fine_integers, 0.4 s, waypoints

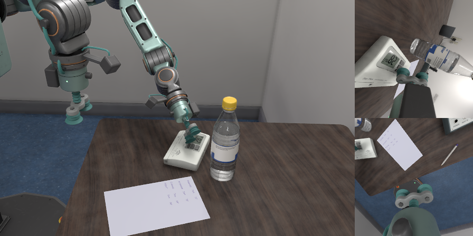R 509 -224 270, 0 0 -100, 0 -100 0, 40. L 707 18 69, 52 -70 -50, 30 -39 87, 40. Camera 794 -774 643, -14 83 -54, 98 17 1
50852,-22351,26952,-31412,6,7,4000,70722,1805,6920,20032,6710,3801,4000

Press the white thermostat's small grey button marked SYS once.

50850,-22352,26948,-31410,3,4,4000,71240,1040,5993,20037,6704,3803,4000
